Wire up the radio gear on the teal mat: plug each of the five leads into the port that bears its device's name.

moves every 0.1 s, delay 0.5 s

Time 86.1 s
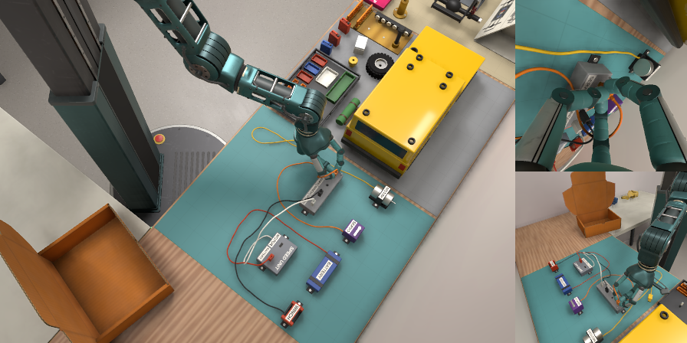C567 R548803382551574456558433454003t500503646i511506651m488507651e471730420

R500501500
R499498500
R499498500
R500498500
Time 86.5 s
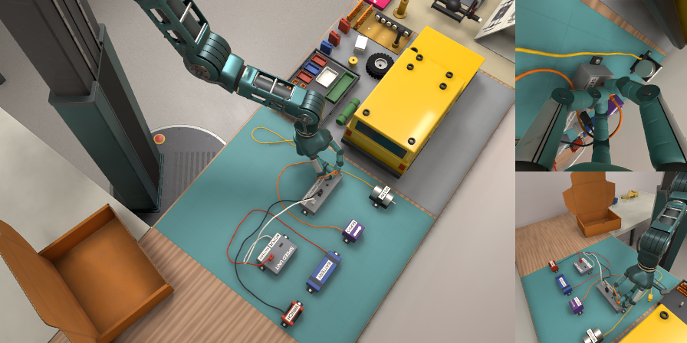C567 R548803381551574456558433454003t500503646i511506651m488507651e470731420

R500498500i477487485
hold
R500498500
hold
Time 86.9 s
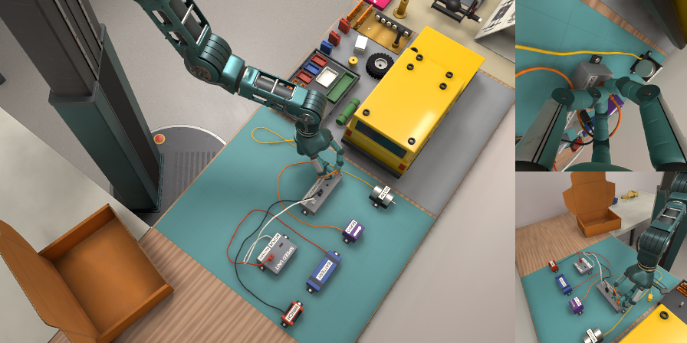C567 R548803381550575456559434453003t500503646i511506651m488507651e470731421

Rt500505497
R500500500t500498500i484491490m516491490
R500501500t500484504i498499497m503498497
R499499500t500479506i508504501m494504501
R499497501t500478506i509505501m492505501
R498494502i509505501m492505501
R494494505500500500500t500489502i504503500m495503500
R486492511499499496500t500491502m498501500
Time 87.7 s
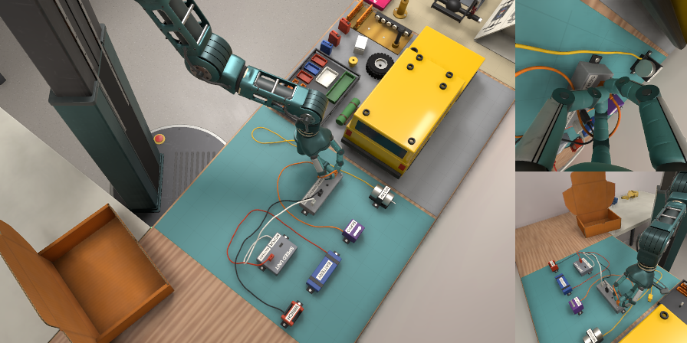C567 R548803381549575456559434453003t500502646i511506652m487507652e470731421

R479489518497497492500t500493501i499500500
R471483524494493489500t500499500m501500500
R467478527491487487500t500503499
R470479523486478486500
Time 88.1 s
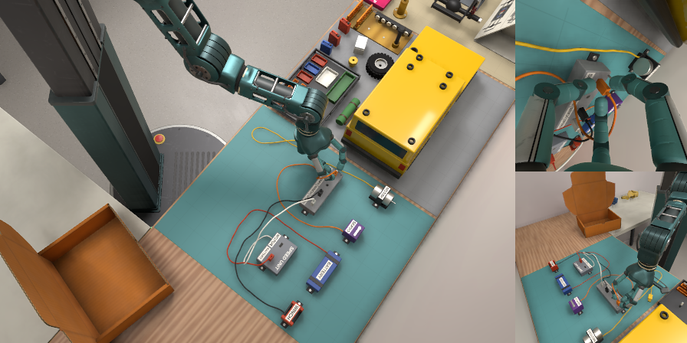C567 R548801382550575456559434453027t500480652i520512652m480512652e468732421

R477483517481471488500t500502500
R484488511477469491500
R488491508475469493500
R490493507473470496500
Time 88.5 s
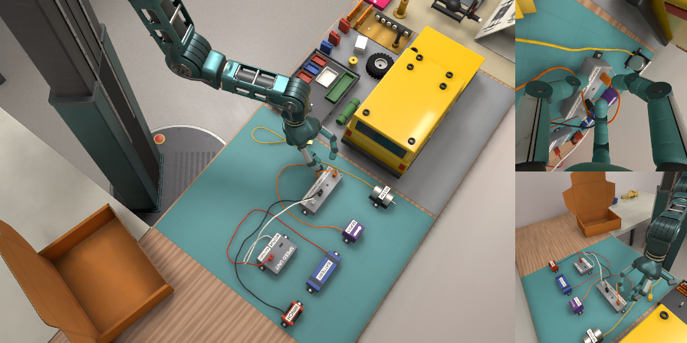C567 R539795389561567456554425461033t500474653i520512652m479512652e447738430

R491495506472471498500
R493497506470472500500
R494498504469473501500
R495500504469474502500
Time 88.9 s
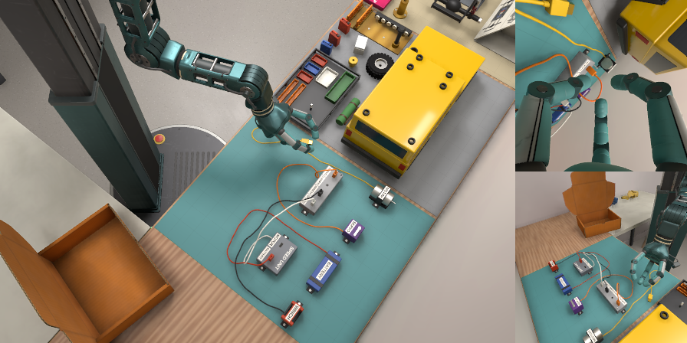C567 R531788396582548468550413497030t500476652i520512652m480512652e431738435

R496501503469475503500
R497502503468476504500
R498503503467476504500
R498504503467477504500
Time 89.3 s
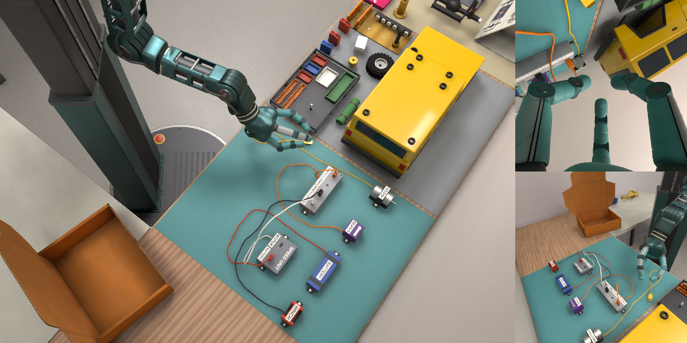C567 R528786399593536491535424555030t500476652i520512652m480512652e421737440

R498505503466478505500
R499506503466478505500
R499506503466479505500
R500507502466480505500
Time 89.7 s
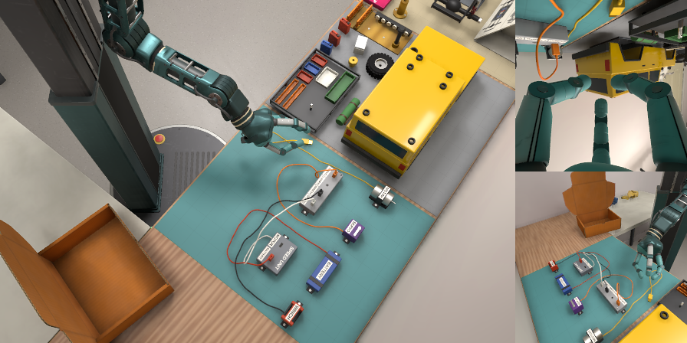C567 R526786401591540508511458590030t500476652i520512652m480512652e419736442

R500508503465480505500
R501509503465480504500
R501510503465481504500
R501512503464482504500
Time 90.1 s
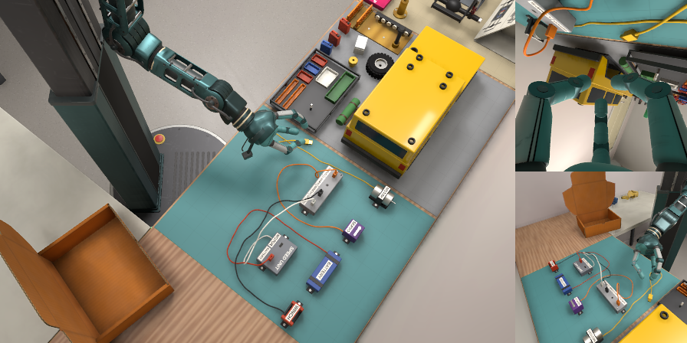C567 R525789403585551514481504598030t500476652i520512652m480512652e420736443

R501513503464482503500
R502514502465483502500
R503514503467484502500
R504515504475487502500
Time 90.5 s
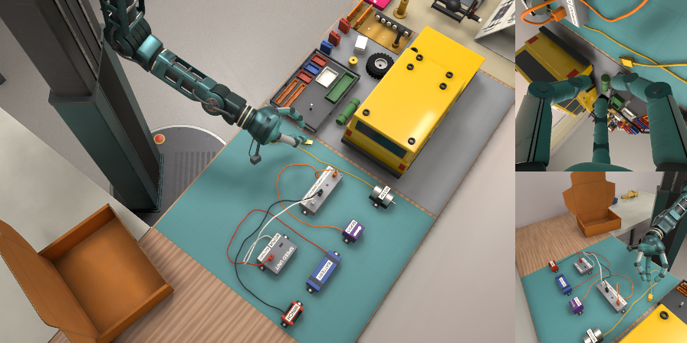C567 R525792404577563509454546576030t500476652i520512652m480512652e421737442

R504514504484490502500
R503509502
R501504501498498501500
hold
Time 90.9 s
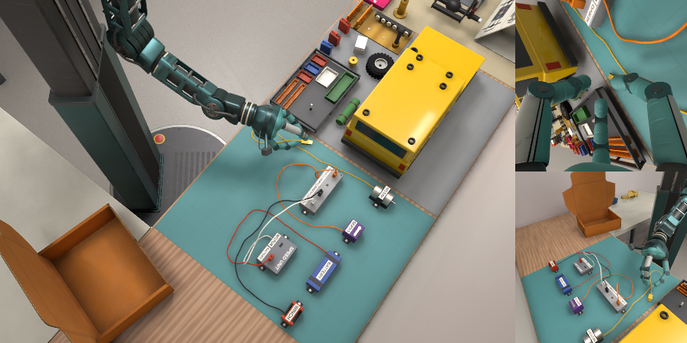C567 R526798404574567494438572533030t500476652i520512652m480512652e423737440

hold
R506499502
R512500504
R515504505
